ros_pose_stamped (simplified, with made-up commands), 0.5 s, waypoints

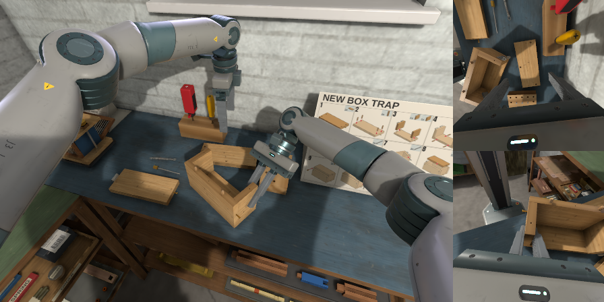R 587 8 70, -61 35 -71, 50 87 -1, 19. L 801 133 194, 0 0 -100, 100 10 0, 109. Base. Camera 226 -60 636, 67 24 -70, 30 -95 -4
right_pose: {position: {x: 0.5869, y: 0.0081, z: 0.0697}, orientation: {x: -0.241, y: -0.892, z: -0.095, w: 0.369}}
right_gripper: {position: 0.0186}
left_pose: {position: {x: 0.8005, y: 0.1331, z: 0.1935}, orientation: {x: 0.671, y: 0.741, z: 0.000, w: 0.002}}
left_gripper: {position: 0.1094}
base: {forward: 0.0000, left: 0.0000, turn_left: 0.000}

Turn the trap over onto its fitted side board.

right_pose: {position: {x: 0.5872, y: 0.0082, z: 0.0616}, orientation: {x: -0.238, y: -0.892, z: -0.103, w: 0.370}}
right_gripper: {position: 0.0000}
left_pose: {position: {x: 0.8002, y: 0.1340, z: 0.1946}, orientation: {x: 0.671, y: 0.741, z: 0.000, w: 0.002}}
